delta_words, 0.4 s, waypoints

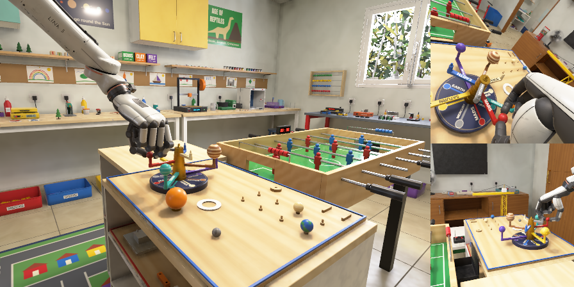R -189 212 747, 0 100 1, 95 1 -31, 6, tips 24 46 154, 25 85 157, 9 62 96, -14 59 85, -30 58 77. Base. Camera 1101, 1 21 98, 100 -2 0

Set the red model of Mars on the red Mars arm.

R right 0 open 1t500499500i500501500m500500499r500500499l500500499 B500500500
